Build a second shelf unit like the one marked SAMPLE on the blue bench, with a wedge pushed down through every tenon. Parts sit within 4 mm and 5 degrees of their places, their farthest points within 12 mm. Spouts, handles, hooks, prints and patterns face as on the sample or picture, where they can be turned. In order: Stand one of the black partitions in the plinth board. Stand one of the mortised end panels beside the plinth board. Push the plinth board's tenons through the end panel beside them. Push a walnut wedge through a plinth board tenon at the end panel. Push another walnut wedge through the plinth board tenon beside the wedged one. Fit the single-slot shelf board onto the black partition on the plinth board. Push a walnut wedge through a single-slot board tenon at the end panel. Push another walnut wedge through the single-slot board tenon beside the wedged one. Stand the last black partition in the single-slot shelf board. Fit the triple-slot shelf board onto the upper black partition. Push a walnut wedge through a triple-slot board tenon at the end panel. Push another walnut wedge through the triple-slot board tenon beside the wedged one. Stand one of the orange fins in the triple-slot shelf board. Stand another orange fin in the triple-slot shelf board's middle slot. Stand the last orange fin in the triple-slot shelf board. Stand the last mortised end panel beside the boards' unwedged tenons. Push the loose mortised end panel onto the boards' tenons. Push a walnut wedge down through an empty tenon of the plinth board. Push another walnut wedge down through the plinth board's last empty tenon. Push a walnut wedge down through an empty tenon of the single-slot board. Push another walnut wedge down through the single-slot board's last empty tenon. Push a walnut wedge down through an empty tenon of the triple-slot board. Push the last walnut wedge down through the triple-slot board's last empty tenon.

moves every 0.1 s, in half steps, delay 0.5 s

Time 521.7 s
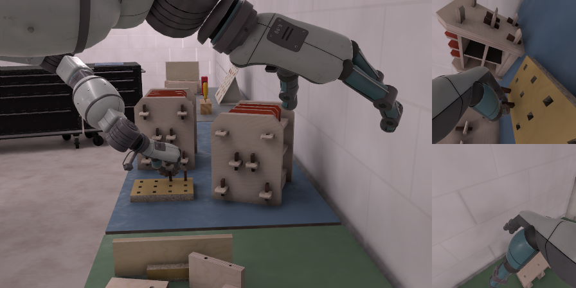C515 R544525397543572555578501438119t521486652i534629654m509630655e393486339 L459624619504579562402514487000t522457653i525432655m509446583e358522648

L545470406500506496500e566506469
L551470396502506494500e578506462
L553464397502506494500e578504458
L551462398502508494500e574504458
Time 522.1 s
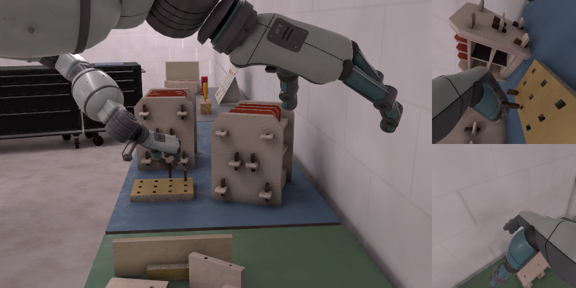C515 R544525397543572555578501438119t521486652i534629654m509630655e393486339 L460614618504579562402515488000t521456653i526432655m509445579e356517649

L551456402500508494500e568500457
L553452407500510492500e564498457
L556440415501510490500e558490459
L558432425503512490500e550484464
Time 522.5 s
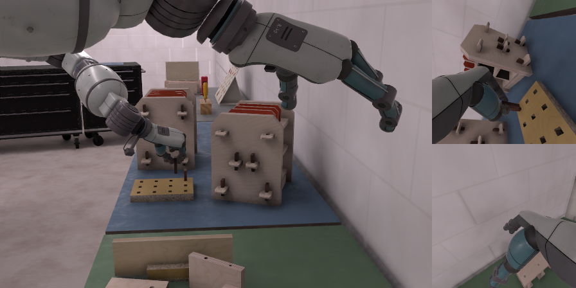C515 R544525397543572555578501437119t521486652i534629654m509630655e393486339 L468606602508578562402517491000t521456653i526432655m509444579e367518644

L559420443503514488500e533474478
L558408467503516486500e516466491
L565410487501516486500e506464500
L578420500501516486500e508468498
